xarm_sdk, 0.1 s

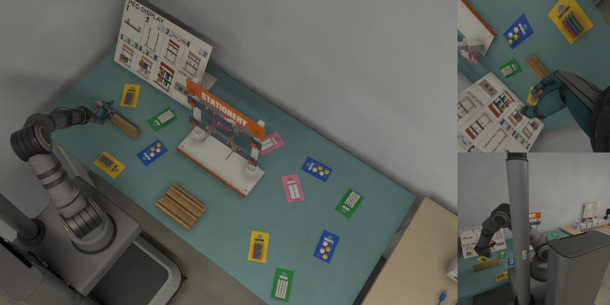R 448 282 936, 99 -5 -11, -12 -10 -99, 18, tips 13 18 105, 13 61 105, 5 36 62. Base. Camera -53 -559 2453, 37 23 -90, 60 -80 4
arm.set_servo_cartesian([448.1, 282.2, 936.2, -96.6, -5.8, -92.1])
arm.set_gripper_position(195)
arm.move_thumb(12.7, 17.5, 104.7)
arm.move_index(12.8, 61.1, 105.1)
arm.move_middle(5.4, 36.2, 61.7)
base.move(0.0, 0.0, 0.0)

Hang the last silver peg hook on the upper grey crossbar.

arm.set_servo_cartesian([415.6, 340.5, 881.7, -100.8, -4.4, -95.2])
arm.set_gripper_position(200)
arm.move_thumb(12.7, 18.2, 104.8)
arm.move_index(12.8, 61.1, 105.0)
arm.move_middle(5.4, 36.2, 61.9)
base.move(-0.1, 0.2, 0.0)
